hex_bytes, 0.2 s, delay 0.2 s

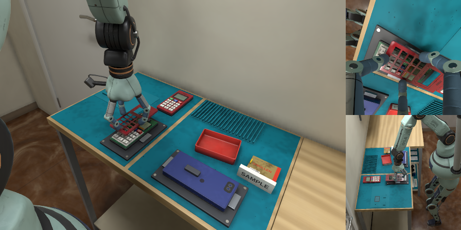R -118 411 508, 0 100 1, 58 -1 81, 63, tips 0 -37 146, 36 19 147, -36 19 146. Base. Camera 471, 2 61 79, 100 -4 0

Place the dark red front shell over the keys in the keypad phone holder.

7E27CA823800800800A8B800800800800800800800800800800800800
